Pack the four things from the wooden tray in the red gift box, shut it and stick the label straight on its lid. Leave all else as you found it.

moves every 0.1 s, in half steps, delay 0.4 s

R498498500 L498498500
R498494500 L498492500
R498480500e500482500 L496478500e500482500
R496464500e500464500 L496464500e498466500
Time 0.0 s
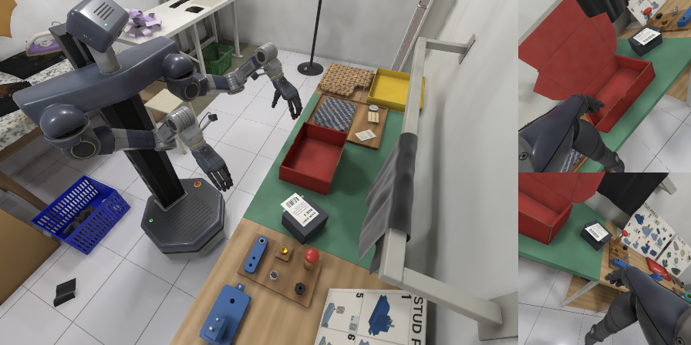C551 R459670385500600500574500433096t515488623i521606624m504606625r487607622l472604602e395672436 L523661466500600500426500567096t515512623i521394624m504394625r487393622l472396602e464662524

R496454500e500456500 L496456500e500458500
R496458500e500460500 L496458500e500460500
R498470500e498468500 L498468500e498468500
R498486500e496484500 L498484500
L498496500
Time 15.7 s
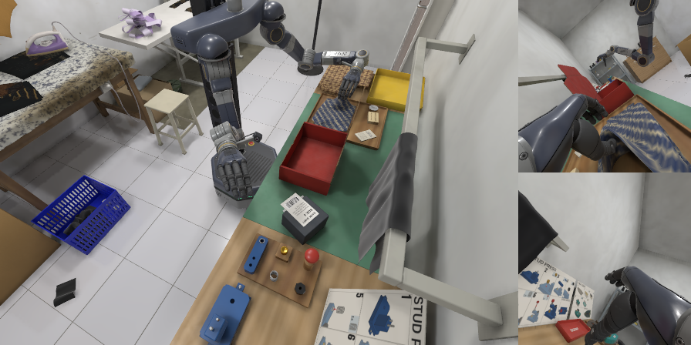C551 R488630339524550417514413452096t515488623i521606624m504606625r487607622l472604602e468684446 L600680518472583451541556572045t515480624i521421626m504420625r488422622l472421609e564670596

L500506507503498498500t500496500i500505500m500505500r500504500
L502506506503500498500t500496500i500505500m500504500r500505500l500505500
L502508506503500498500t500496500i500505500m500505500r500504500l500504500
L502506506503500498500t500496500m500505500
Lm500505500
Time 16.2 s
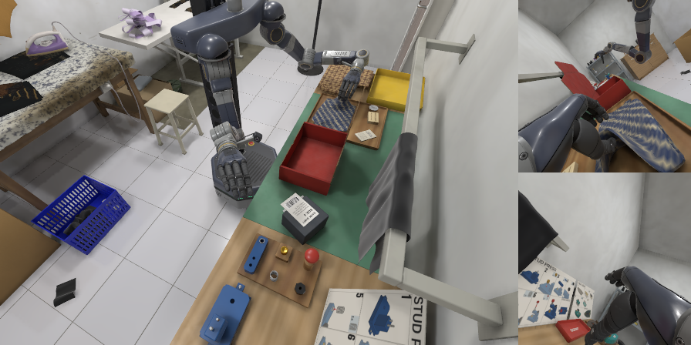C551 R488630339524550417514413452096t515488623i521606624m504606625r487607622l472604602e468684446 L601682519474585454542553574035t515478624i521429625m504426625r488429622l472427609e564669597

L498500501t500495499i500503499m500501500
Lt500497500i500504500m500503500r500503500l500503500
Lt500496500i500505500m500505500r500505500l500505500
Lt500497500l500505500
Lt499496500i500505500m500505500r500505500l500505500
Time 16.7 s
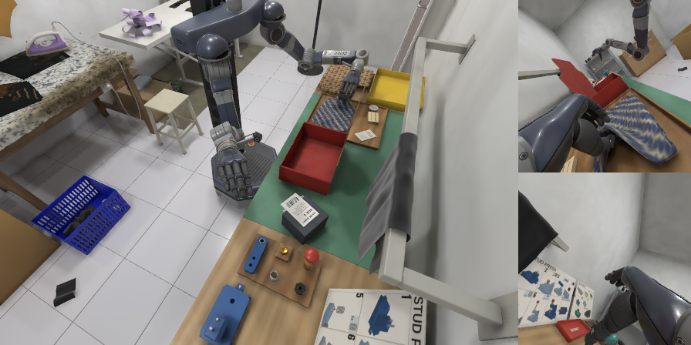C551 R488630339524550417514413452096t515488623i521606624m504606625r487607622l472604602e468684446 L602684521476587456543550575023t515472625i521435625m504434625r488434622l472433609e564669597

Lt499500500i500503500m500505500r500505500l500505500
Li501500500m500502500r500502500l500505500
Lt501490497i500503498
Lt502481494i500508497m500501498r500501499
Lt502476491i499511496m500504497r500503499
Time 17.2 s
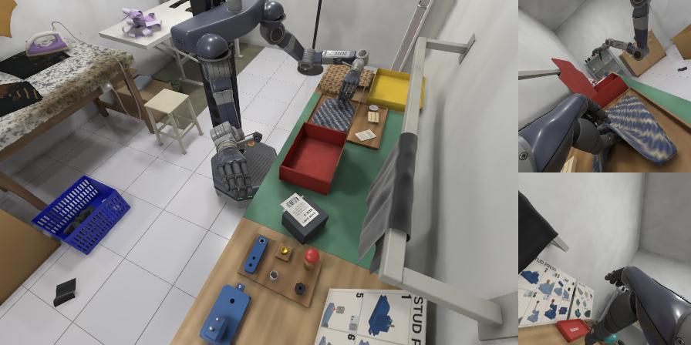C551 R488630339524550417514413452096t515488623i521606624m504606625r487607622l472604602e468684446 L602684521476587456543550575014t515468625i521440626m504439625r488439622l472438609e564669597

Lt502479492
Lt502480493i499512496m500505498
hold
hold
L496474498497500502500
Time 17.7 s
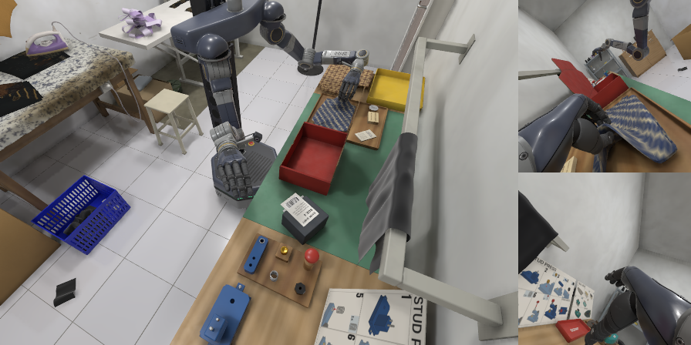C551 R488630339524550417514413452096t515488623i521606624m504606625r487607622l472604602e468684446 L602684521476587456543550575011t516467624i521441625m504440625r488440622l472443609e564669597

L494448492493500504500
L491424487491500504500e514482500
L487408485489500505500e517478500
L488400486488500508500e519478497
L490400485488500508500e522476493
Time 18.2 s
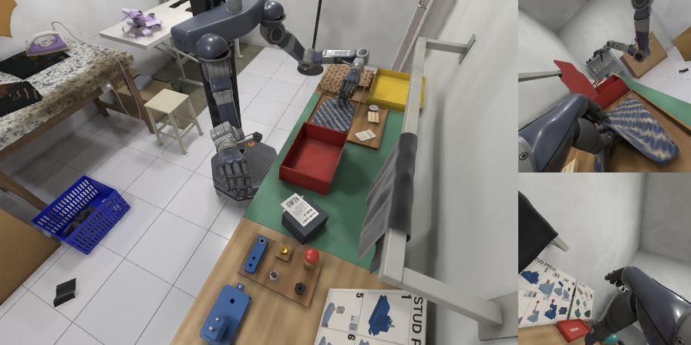C551 R488630339524550417514413452096t515488623i521606624m504606625r487607622l472604602e468684446 L601680520474585455542552574011t516466624i521441625m504441625r488441622l472443609e564669597

L490398485489500505500e524472493
L491398487491500504500t500481493i499513495r500503499e526466492
L488398486493500504500e528462491
L488400482493500504500e528460488
L479406469495498503500e527464482
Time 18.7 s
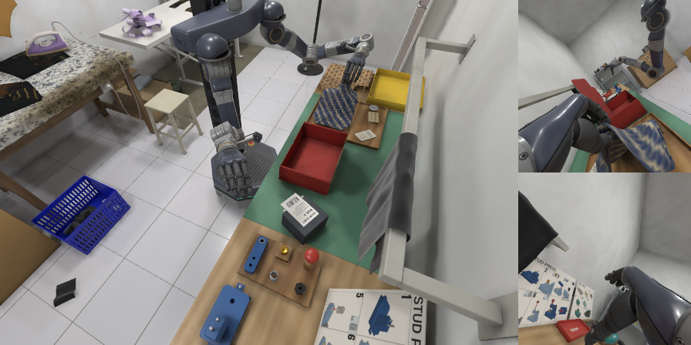C551 R488630339524550417514413452096t515488623i521606624m504606625r487607622l472604602e468684446 L599655515470579447539561569011t516466624i521441626m504441625r488441622l472443609e569663597

L471416454495498503500e524466479
L461434439496498501500
L457450433
L462462441498498501500
L473474456
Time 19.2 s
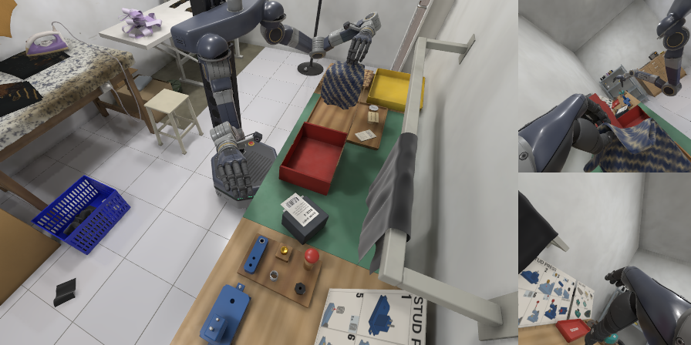C551 R488630339524550417514413452096t515488623i521606624m504606625r487607622l472604602e468684446 L595628509468575443536566566011t516466624i520441625m504441625r487442622l472443609e577653594

L485486478500498500500
L494496494
hold
Lt499481493r501503499
hold
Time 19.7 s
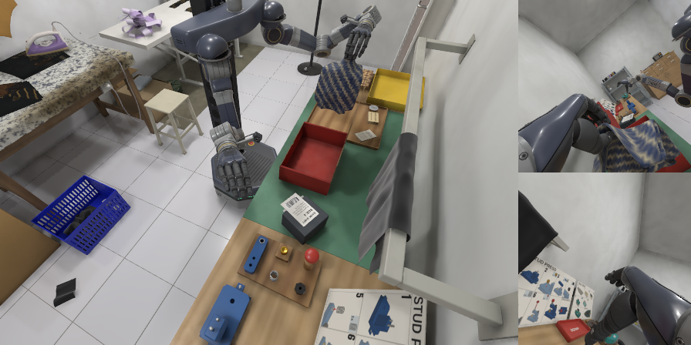C551 R488630339524550417514413452096t515488623i521606624m504606625r487607622l472604602e468684446 L586617493468574441535567565011t516466624i520441625m504441625r487442622l472443609e581647586

hold
hold
L501498504
hold
hold
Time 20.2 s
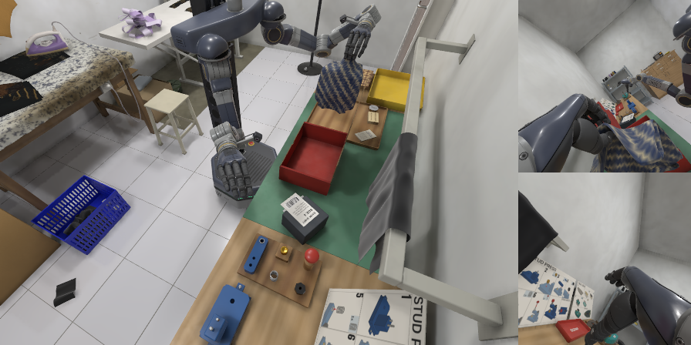C551 R488630339524550417514413452096t515488623i521606624m504606625r487607622l472604602e468684446 L586617493468575441535567566011t516466624i520441625m504441625r488442622l472443609e581647586

hold
L484500477e503496493
L473500449e506494477
L462498426e509492460
L457498411e509492448
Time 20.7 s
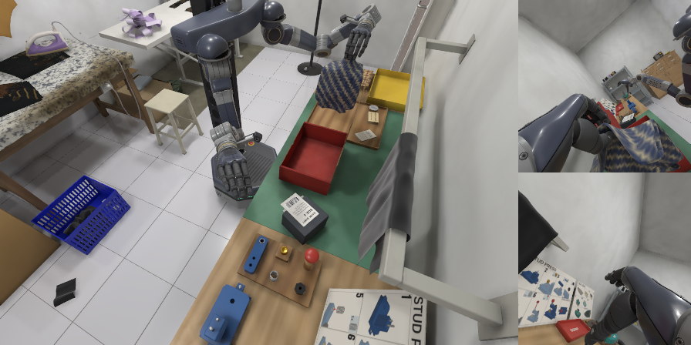C551 R488630339524550417514413452096t515488623i521606624m504606625r487607622l472604602e468684446 L586617493468575441535567566011t516466624i520441625m504441625r488442622l472443609e581647586

L453500406e509490441
L453500406e506488438
L453498406e503486433
L452498404497498499500e500482432
L452498404e496482430
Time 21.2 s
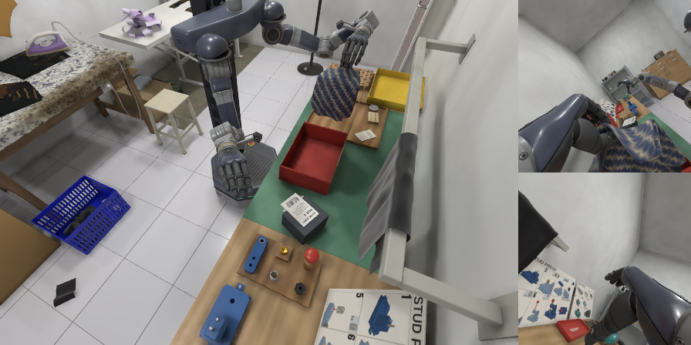C551 R488630339524550417514413452096t515488623i521606624m504606625r487607622l472604602e468684446 L578617475468575442535566566011t515466624i520441625m504441625r488442622l472443609e583645578

L455500405e493478425
L455500405
L455500408
L456512414t498481493m500504499
L463530424500500500500e475496437
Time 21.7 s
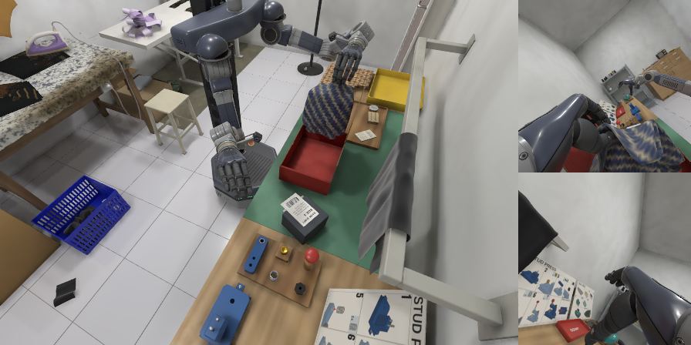C551 R488630339524550417514413452096t515488623i521606624m504606625r487607622l472604602e468684446 L565617448468574441535567566011t515466624i520441625m504441625r488442622l472443609e584640560

L478556452502500499500e480516467
L492576481e487538495
L502586499502498499500
L504582507503498498500
L506576515507500496500
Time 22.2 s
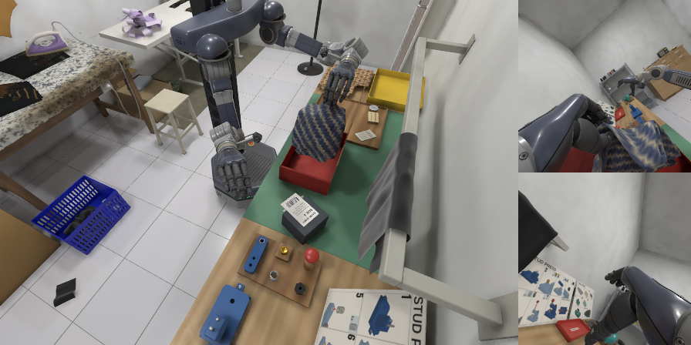C551 R488630338524550417514413452096t515488623i521606624m504606625r487607622l472604602e468684446 L554622425468575442536566566011t515466624i520441625m504441625r488441622l472443609e579636540

L508568523508500494500
L513558530508500494500
L515556533511500495500e506512527
L515550533513500494500
L511548531514500493500
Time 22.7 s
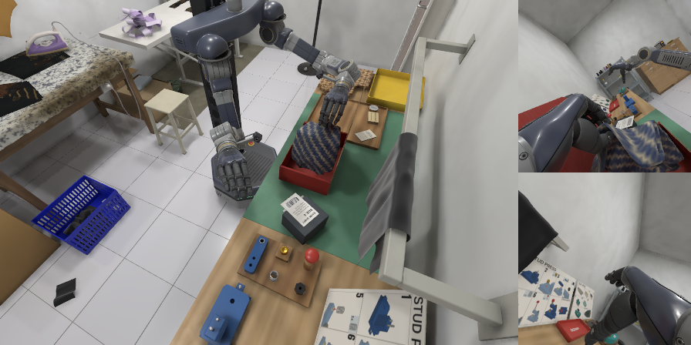C551 R488630339524550417514413452096t515488623i521606624m504606625r487607622l472604602e468684446 L555645425471578445537562569011t515466624i520441625m504441625r488441622l472443609e576647541

L509548528514500493500
L510548525516500492500
L510544522518500490500
L508544519518500490500
L506542515516500492500e506488498
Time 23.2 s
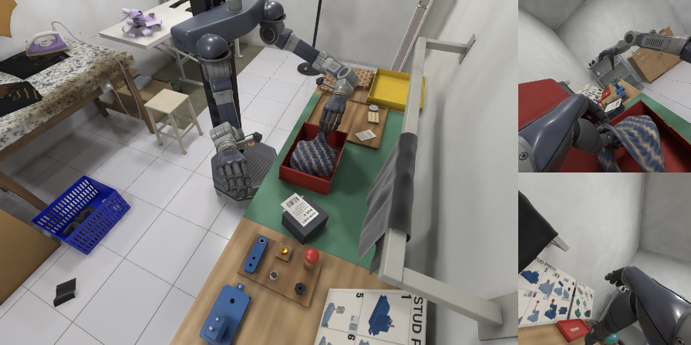C551 R488630339524550417514413452096t515488623i521606624m504606625r487607622l472604602e468684446 L559660433476585454540552576011t515467624i520441625m504441625r488441622l472443609e577651548

L503538512516500492500
L503534508516500492500
L498534504516502492500
L497532502515500490500
L498530501513500491500
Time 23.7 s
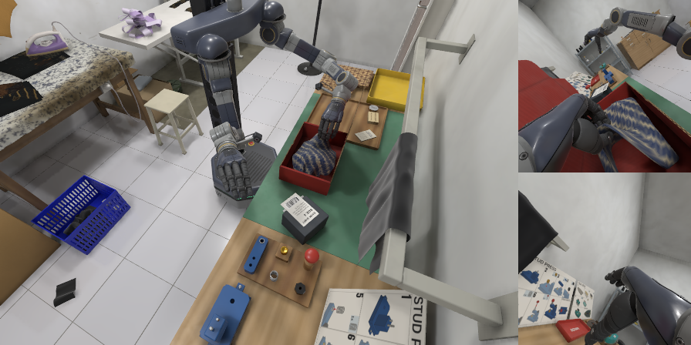C551 R488630339524550417514413452096t515488623i521606624m504606625r487607622l472604602e468684446 L562673438483593468544536582011t514467624i520441625m504441625r488441622l472443609e578650550

L499516503
L498504504
hold
Lt500481494r500505498
hold
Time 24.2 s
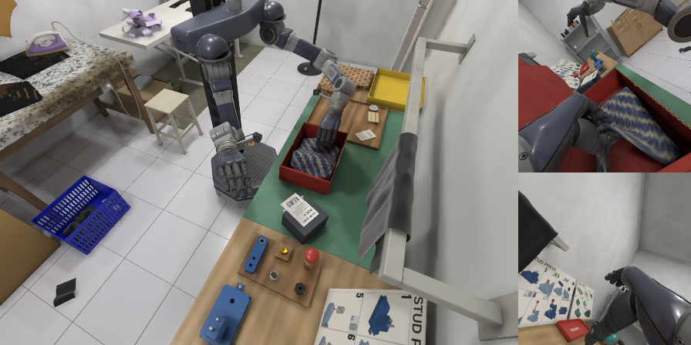C551 R488630339524550417514413452096t515488623i521606624m504606625r487607622l472604602e468684446 L562682439490598482546521586011t515467624i520441625m504441625r488441622l472443609e578647547

L499498503502500499500
L501500504t500486496i500509497m500503499r500503499
L500500507502500499500t500495498i500503499m500501499r500501500
L500498507502500499500t500501500i500499500m500499500r500499500l500499500
L502498506502500499500t500501500i500498500m500498500r500498500l500498500
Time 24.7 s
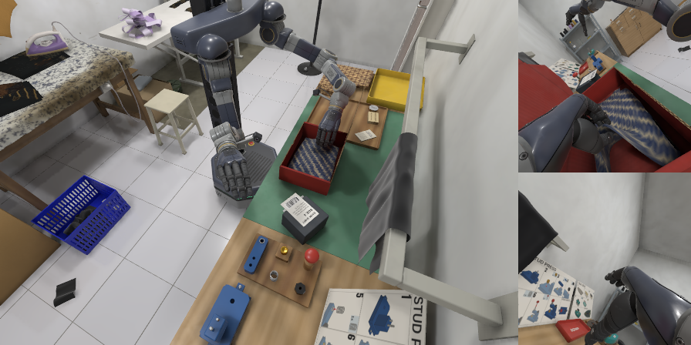C551 R488630339524550417514413452096t515488623i521606624m504606625r487607622l472604602e468684446 L562682439490598482546521586011t515467624i520441625m504441625r487442622l472443609e578647547

L502498506502500499500i500499500m500499500r500499500l500499500
L501498509503500498500t500501500i500499500m500498500r500498500l500498500
L501498509503500498500t500503499i500497500m500496500r500496500l500496500
L502498511505500497500t500507499i500493500m500493500r500491500l500490500
L503498515507500496500t500503500i500496500m500497500r500495500l500492500
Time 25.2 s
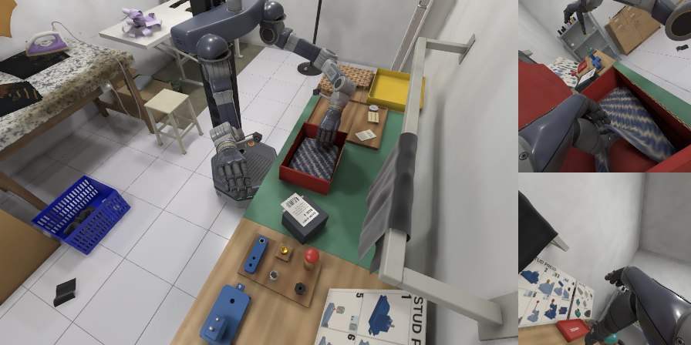C551 R488630339524550417514413452096t515488623i521606624m504606625r487607622l472604602e468684446 L562683440491598484546519587015t515469625i521439625m504439625r487440622l472442609e578647547

L504496517507500496500t500506500i500493500m500493500r500493500l500491500e507482503
L505494518508498497500t500503500m500496500l501493500
L507480524506492498500t500504500i500495500m500495500r500495500l501494500
L510464532503486498500
L512446543497478499500l500498500
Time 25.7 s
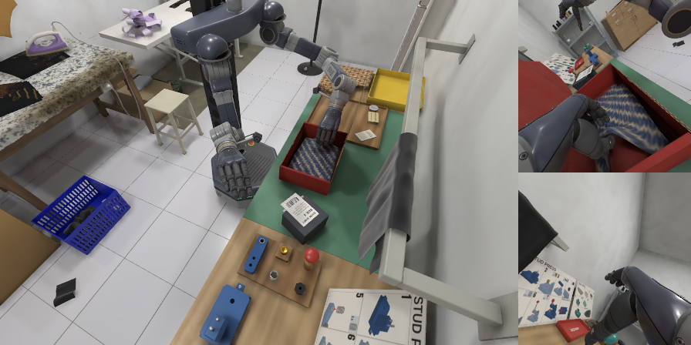C551 R488630339524550417514413452096t515488623i521606624m504606625r487607622l472604602e468684446 L563683443494599489547513587025t515474624i521434625m504434625r487433622l472433609e579645547

L513436552494468502500
L512440557492464503500e519476571
L514448556492464503500e514476568
L514462553494464502500e508484562
L516474549496462501500e505486557
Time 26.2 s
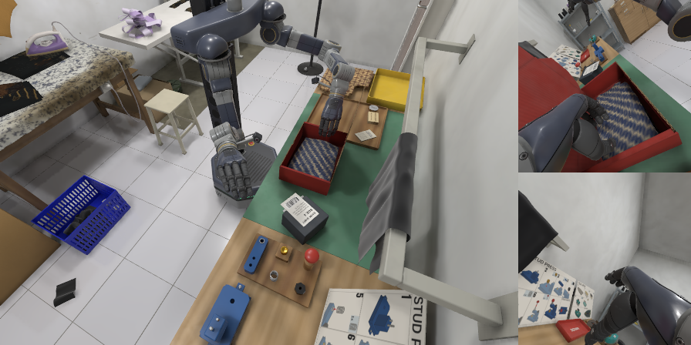C551 R488630338524550417514413452096t515488623i521606624m504606625r487607622l472604602e468684446 L566673451497599490534511593035t514478624i521428625m504428625r487428622l473426609e583640554

L517486546496462501500e501490552
L517492546497462499500
L517498546498462501500
L517500544498464501500
L517504544500464500500
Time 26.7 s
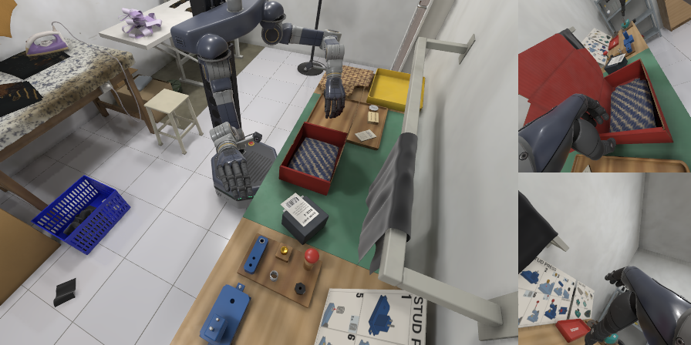C551 R488630339524550417514413452096t515488623i521606624m504606625r487607622l472604602e468684446 L570663465501599483500517599035t514478624i521428625m504428625r487427622l473425609e586635573

L517506544500462500500
L519506543500462500500e496500519
L519506543500462500500e497498517
L522506543499462498500
L524508542500462500500i500499500m500499500r500499500l500499500
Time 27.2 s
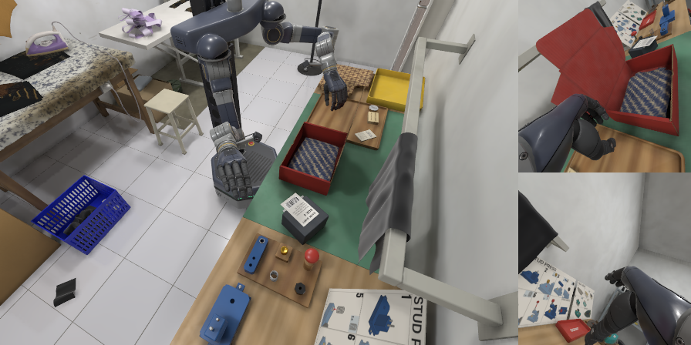C551 R488630339524550417514413452096t515488623i521606624m504606625r487607622l472604602e468684446 L576663477507598482465519592035t514478624i521428625m504428625r487427622l473425609e585635584

L528510541503462501500
L534510540503462501500t501502500i500498500m500498500r500498500l500498500
L540512538501464502500l500499500e497500507
L549514537501464502500t500503500i500497500m500497500r500497500l500497500
L567518535502462503500
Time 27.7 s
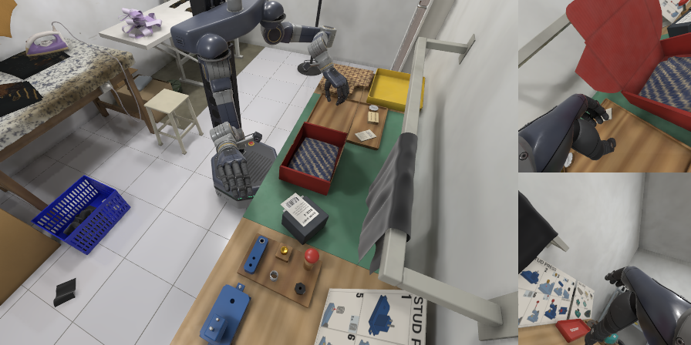C551 R488630339524550417514413452096t515488623i521606624m504606625r487607622l472604602e468684446 L582665489513598485435519573036t514479624i521428625m504428625r487427622l473425609e584636589

L581524527504464507500t500504500i500496500m500496500r500496500l500496500
L592526518504472507500t500504500l500497500e501502497
L595526508503480508500t500504500i500497500m500497500r500497500l500497500e502500492
L595524501504486509500t500504500i500496500m500496500r500496500l500496500e504498485
L593524495504490509500e507496474
